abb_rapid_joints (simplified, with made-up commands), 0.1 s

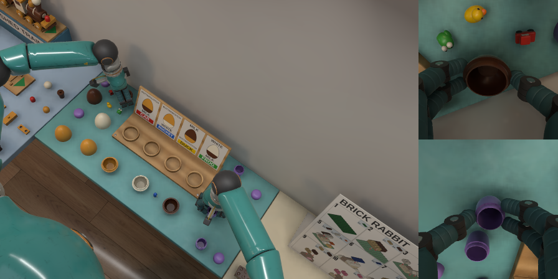R joints 138 81 -104 115 108 -78 -45, 471 -235 40, -1 0 -100, -20 98 0, 26, tips 0 -21 145, 12 21 146, -12 22 146. L joints 122 71 -90 85 -75 74 94, 615 238 28, 12 -13 -98, 57 82 -4, 44, tips 0 31 145, 12 -30 147, -12 -31 147. Torso joints 358. Base. Camera 102 -298 1216, 42 16 -89, 58 -80 13
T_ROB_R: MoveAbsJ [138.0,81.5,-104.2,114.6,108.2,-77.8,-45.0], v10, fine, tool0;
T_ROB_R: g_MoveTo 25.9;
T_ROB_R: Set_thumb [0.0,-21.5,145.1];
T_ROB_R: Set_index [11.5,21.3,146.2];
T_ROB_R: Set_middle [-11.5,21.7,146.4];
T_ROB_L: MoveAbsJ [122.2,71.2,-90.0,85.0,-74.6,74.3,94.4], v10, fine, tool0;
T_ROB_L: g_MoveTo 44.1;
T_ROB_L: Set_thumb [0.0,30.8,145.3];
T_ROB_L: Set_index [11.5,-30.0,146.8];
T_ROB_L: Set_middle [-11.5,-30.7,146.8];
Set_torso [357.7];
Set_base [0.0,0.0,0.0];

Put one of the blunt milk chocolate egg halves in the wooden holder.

T_ROB_R: MoveAbsJ [139.5,79.5,-102.5,112.8,110.4,-80.2,-44.8], v100, fine, tool0;
T_ROB_R: g_MoveTo 10.9;
T_ROB_R: Set_thumb [0.0,-13.6,142.8];
T_ROB_R: Set_index [11.5,15.9,144.7];
T_ROB_R: Set_middle [-11.5,15.3,144.8];
T_ROB_L: MoveAbsJ [123.8,72.7,-89.3,86.9,-74.1,76.0,95.4], v100, fine, tool0;
T_ROB_L: g_MoveTo 28.9;
T_ROB_L: Set_thumb [0.0,23.1,143.5];
T_ROB_L: Set_index [11.5,-22.0,144.8];
T_ROB_L: Set_middle [-11.5,-22.7,144.8];
Set_base [-0.1,0.0,0.0];
